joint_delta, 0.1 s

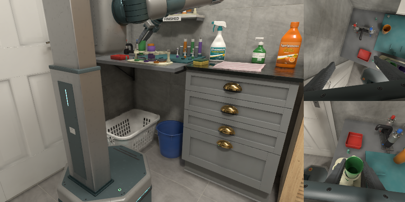R joints 104 33 -103 125 -84 35 1, 480 61 1015, 1 69 -72, 100 -2 0, 55. L joints 158 28 -127 95 130 -103 70, 497 263 1334, 7 31 -95, 42 -87 -25, 128. Torso joints 665. Base. Camera -654 -836 1093, 76 55 -35, 58 -81 -1

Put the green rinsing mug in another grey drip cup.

R487497480501468483510499 L500500500501500501501500 B500500500
